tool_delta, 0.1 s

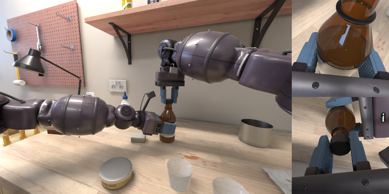R 85 92 441, 0 100 -2, -99 -1 -10, 28. L 87 194 441, 95 26 19, 20 1 -98, 58. Camera 277, 0 19 98, 100 0 0

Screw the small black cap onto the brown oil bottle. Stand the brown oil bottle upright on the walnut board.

R500500507500500500494 L500500500500500500494
